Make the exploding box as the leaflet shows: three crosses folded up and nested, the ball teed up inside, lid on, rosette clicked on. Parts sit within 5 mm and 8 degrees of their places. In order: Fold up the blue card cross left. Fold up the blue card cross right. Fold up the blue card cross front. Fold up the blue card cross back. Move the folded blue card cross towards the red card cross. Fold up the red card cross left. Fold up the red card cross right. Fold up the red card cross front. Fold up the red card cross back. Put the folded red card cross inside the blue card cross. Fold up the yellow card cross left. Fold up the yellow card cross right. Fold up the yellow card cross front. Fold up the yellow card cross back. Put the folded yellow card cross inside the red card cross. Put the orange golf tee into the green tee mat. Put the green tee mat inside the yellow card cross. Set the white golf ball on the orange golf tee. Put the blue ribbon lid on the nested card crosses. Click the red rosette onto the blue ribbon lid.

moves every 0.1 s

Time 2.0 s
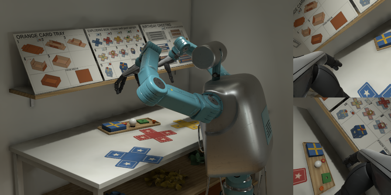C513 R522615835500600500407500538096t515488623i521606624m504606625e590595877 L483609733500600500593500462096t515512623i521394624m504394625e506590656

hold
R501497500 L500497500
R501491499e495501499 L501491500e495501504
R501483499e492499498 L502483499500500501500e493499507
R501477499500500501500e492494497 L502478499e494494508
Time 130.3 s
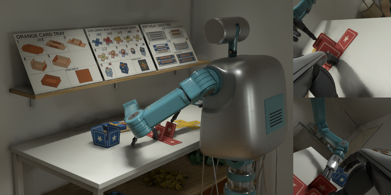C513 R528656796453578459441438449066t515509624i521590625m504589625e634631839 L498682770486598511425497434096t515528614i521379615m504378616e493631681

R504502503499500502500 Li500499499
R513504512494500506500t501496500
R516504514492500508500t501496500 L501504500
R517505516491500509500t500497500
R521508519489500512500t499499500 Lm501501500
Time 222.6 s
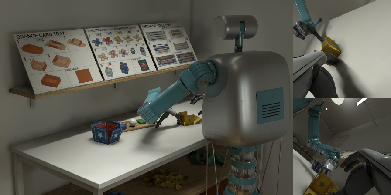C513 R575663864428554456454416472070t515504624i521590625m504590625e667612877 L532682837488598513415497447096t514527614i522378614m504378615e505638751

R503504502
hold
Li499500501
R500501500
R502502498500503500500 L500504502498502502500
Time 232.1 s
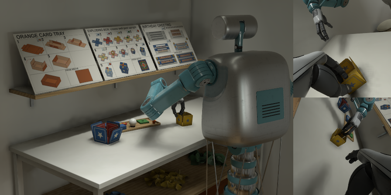C513 R614653877503598518401505486096t515473614i521621615m504621615e698632855 L547668847511599507417513446012t515467625i521441626m504439625e508637764

L500504500t500495500i500507500m500505500
Lt500495500i500507500m500505500
Lt500495500m500505500
L500500500t500494500m500505500
Lt500498499i500504499m500500499
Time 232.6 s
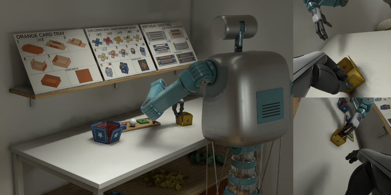C513 R614653877503598518401505486096t515473614i521621615m504621615e698632855 L547669847511599507417513446000t515461625i521448626m504446626e508637764

L500492500500497500500t501493497i500507497m500501498
L500481500499492500500t501488495i499510496m500502498
L500468500499488500500t502486495i499510496m500504498
L500460500500484500500
L499456499500482500500
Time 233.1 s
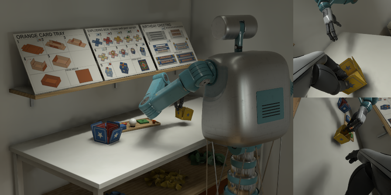C513 R614653877503598518401505486096t515473614i521621615m504621615e698632855 L547659847510599507425512435000t515460624i522450626m504446625e506634764

L498456498499482500500
L492463493499482500500
L484472486500481500500
L475483479500481499500
L469493474499482499500
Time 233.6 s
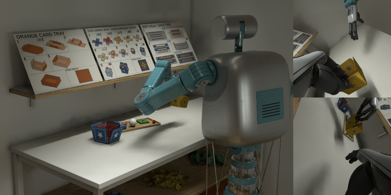C513 R614653877503598518401505486096t515473614i521621615m504621615e698632855 L540639841506599510455512412000t514460624i522450626m504446625e499629758

L466499471499483500500
L466500471499483500500
L466500471499482500500
L465501471499482500500
L465501471499482500500e494482455
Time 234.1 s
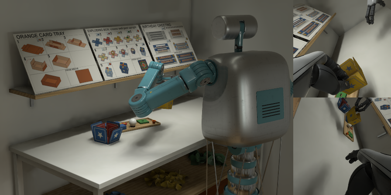C513 R614653877503598518401505486096t515473614i521621615m504621615e698632855 L521639826504599511486511402000t514460624i522450626m504446625e494625735

L465500471499481500500
L466500471499481500500
L466500471499481500500
L465500471499481500500
L465500470499481501500t504487495
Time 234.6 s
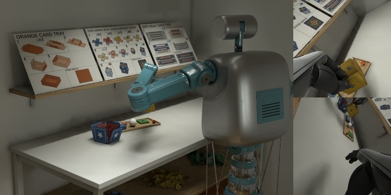C513 R614653877503598518401505486096t515473614i521621615m504621615e698632855 L501639810500599510522510403000t514460624i522450626m504446625e493610712

L471500475499484501500
L480500484500489500500e501432484
L485500488500492500500e503425494
L485500487499492500500e506442498
L483500485499491500500
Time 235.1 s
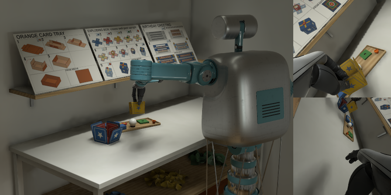C513 R614653877503598518401505486096t515473614i521621615m504621615e698632855 L490639800498600509542509410000t515460624i522450626m504446625e495577703

L475500479500487500500
L468500474500483500500
L465500471499482500500
L465500470499482500500
L465500471499482501500
